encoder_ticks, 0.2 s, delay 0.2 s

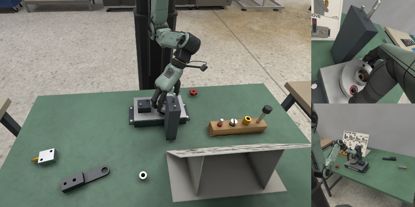R joints -12 -10 121 -34 -95 60, 453 -29 98, -2 -1 -100, 56 -83 0, 104, tips 20 -4 149, 31 119 150, 8 118 150, -14 52 67. Torso joints 785. Base. Camera 993 -177 677, -67 12 -73, 15 99 2
1909,1933,3424,1658,966,2728,104,20,-4,149,31,119,150,8,118,150,-14,52,67,785,0,0,2048

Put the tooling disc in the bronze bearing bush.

1908,1931,3425,1658,968,2731,89,22,43,147,27,95,153,10,96,149,-14,52,67,785,0,0,2048
